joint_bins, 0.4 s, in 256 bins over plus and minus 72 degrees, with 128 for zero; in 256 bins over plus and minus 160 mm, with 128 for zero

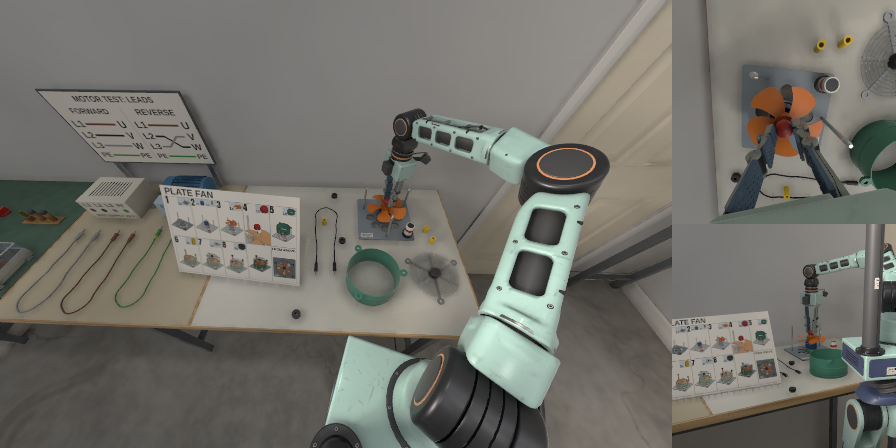R joints 22 70 71 78 -65 77 -77, 605 147 123, 0 1 -100, -80 -60 0, 28. Torso joints 442. Base. Camera -10 157 710, 59 19 -79, 30 -95 0

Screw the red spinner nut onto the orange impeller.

125 121 117 128 138 121 214 37 128 128 128 128
